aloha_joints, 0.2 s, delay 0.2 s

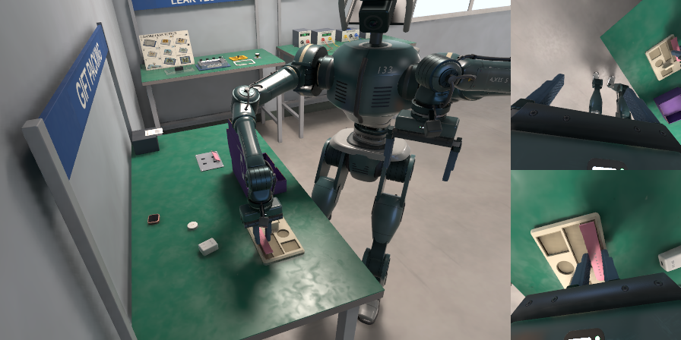R joints 86 16 -111 61 -82 69 -6, 567 -115 41, 0 -1 -100, 77 -63 0, 21. L joints 116 48 -98 98 108 -98 50, 456 229 318, 0 0 -100, 0 -100 0, 110. Torso joints 407. Base. Camera 1157 286 718, -70 -49 -53, -54 84 -6
[2.018, 0.833, -1.714, 1.710, 1.894, -1.717, 0.879, 1.00, 1.504, 0.274, -1.941, 1.059, -1.434, 1.210, -0.113, 0.19, 0.407, 0.000, 0.000, 0.000]

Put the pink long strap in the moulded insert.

[2.018, 0.833, -1.714, 1.710, 1.894, -1.717, 0.879, 1.00, 1.474, 0.261, -1.946, 1.031, -1.444, 1.189, -0.121, 0.28, 0.407, 0.000, 0.000, 0.000]
